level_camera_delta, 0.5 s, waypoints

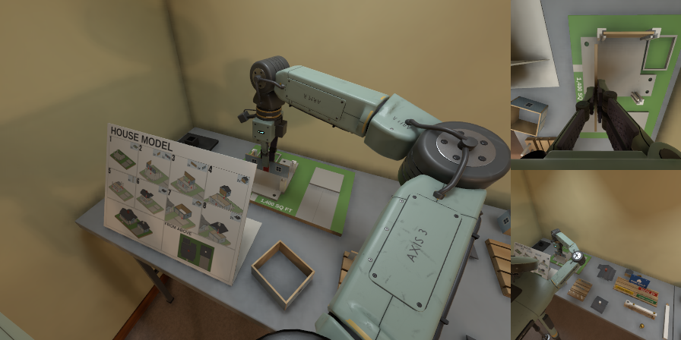R 34 415 504, 0 100 -1, 44 1 90, 3. Base. Camera 1316, 0 67 74, 100 0 0

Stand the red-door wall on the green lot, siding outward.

R487518518501500500497 B500500500
